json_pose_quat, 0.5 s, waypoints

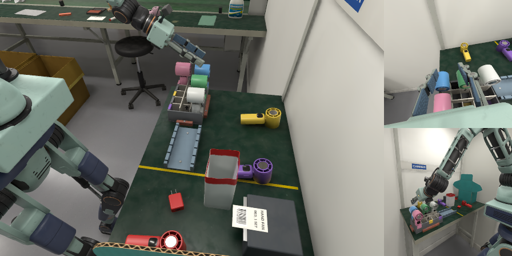R 442 427 987, 84 4 -54, 9 -99 7, 62. Base. Camera 555 -301 1362, -14 70 -71, 98 18 -1
{"arm": {"position": [0.442, 0.427, 0.987], "rotation": [0.008, 0.875, 0.055, 0.481], "gripper": 0.062}, "base": [0.000, 0.000, 0.000]}

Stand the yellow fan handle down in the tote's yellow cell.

{"arm": {"position": [0.605, 0.352, 0.940], "rotation": [0.007, 0.945, 0.153, 0.290]}}
